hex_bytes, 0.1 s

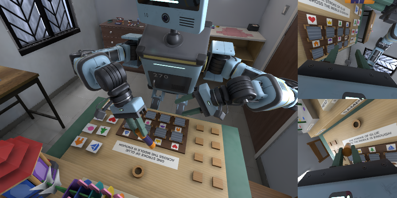R -22 404 306, 41 86 -30, -76 50 42, 25. L 137 394 421, -79 58 21, -52 -81 28, 52. Base. Camera 1434, 1 64 77, 100 -2 0

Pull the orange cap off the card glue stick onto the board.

7757F27839137B08A7DA687D8997B26BB820803864800800800
